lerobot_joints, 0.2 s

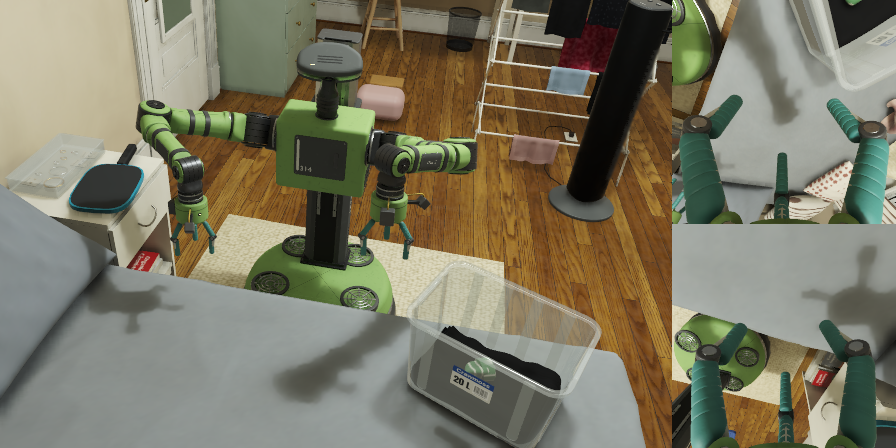R joints 120 61 -116 112 -80 78 -3, 461 -269 174, 13 5 -99, 77 -64 7, 89. L joints 122 40 -100 80 105 -101 12, 532 241 325, 13 5 -99, 46 88 10, 99. Torso joints 376. Camera 1692 281 1222, -80 -11 -58, -18 98 6
{"right_j1.pos": 119.6, "right_j2.pos": 61.3, "right_j3.pos": -115.6, "right_j4.pos": 112.0, "right_j5.pos": -80.5, "right_j6.pos": 78.4, "right_j7.pos": -2.8, "right_grip.pos": 87, "left_j1.pos": 121.7, "left_j2.pos": 39.9, "left_j3.pos": -99.8, "left_j4.pos": 80.3, "left_j5.pos": 105.2, "left_j6.pos": -100.9, "left_j7.pos": 11.8, "left_grip.pos": 98, "t1.pos": 375.6}

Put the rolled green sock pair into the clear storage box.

{"done": true}
